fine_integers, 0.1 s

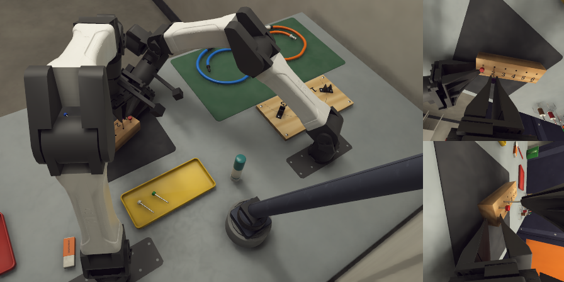R 404 97 831, -31 83 -47, -14 45 88, 26. L 367 134 885, 19 7 -98, -36 93 0, 9. Camera -139 265 1523, 43 -37 -82, -54 -84 9
40417,9740,83104,4230,-25053,-15012,2598,36671,13382,88461,-5346,28930,589,870

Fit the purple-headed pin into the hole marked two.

40426,9721,83103,4237,-25063,-14985,2528,36537,13477,88210,-5236,28986,641,491
